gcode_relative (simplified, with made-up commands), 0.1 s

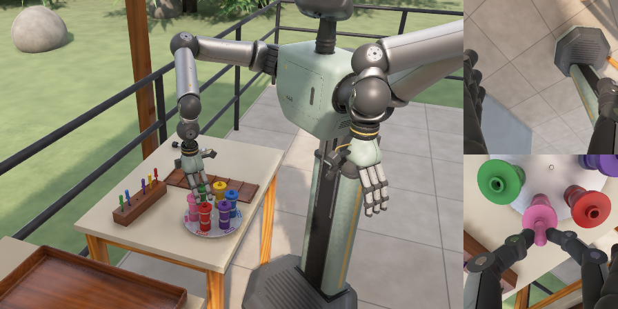R 490 -115 155, -4 0 -100, 0 100 0, 9, tips 0 -14 145, 23 89 140, 0 12 146, -23 89 139. L 337 449 437, 0 0 -100, 0 -100 0, 126, tips 0 76 145, 23 -74 147, 0 -74 147, -23 -74 147. Base. Camera 974 967 974, -44 -74 -50, -86 50 1

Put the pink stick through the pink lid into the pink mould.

T1 G91 G1 X0.1 Y0.0 Z-0.4 A0.0 B0.0 C0.0 S0.0
